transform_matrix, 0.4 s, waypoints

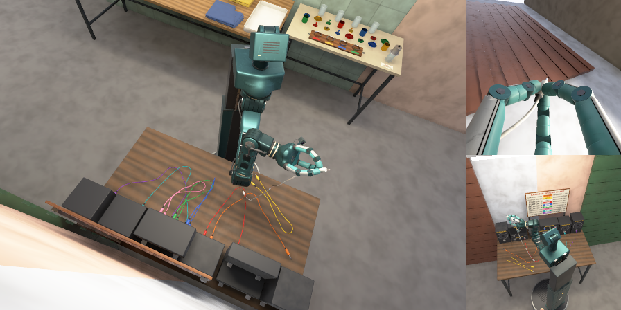R 507 126 719, 63 58 53, 1 -68 73, 5, tips 0 -13 152, 6 3 149, -11 7 152. Base. Camera 807 -231 1374, -46 12 -88, 6 99 11
matrix: -0.779 0.013 0.627 0.507 0.452 -0.681 0.576 0.126 0.434 0.732 0.525 0.719; gripper: 0.005; thumb: 0.000 -0.013 0.152; index: 0.006 0.003 0.149; middle: -0.011 0.007 0.152
base: 0.000 0.000 0.000

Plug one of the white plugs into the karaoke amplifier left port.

matrix: -0.832 -0.019 0.555 0.491 0.393 -0.726 0.564 0.119 0.392 0.688 0.611 0.816; gripper: 0.000; thumb: 0.001 0.002 0.144; index: -0.009 -0.005 0.139; middle: 0.009 -0.002 0.140
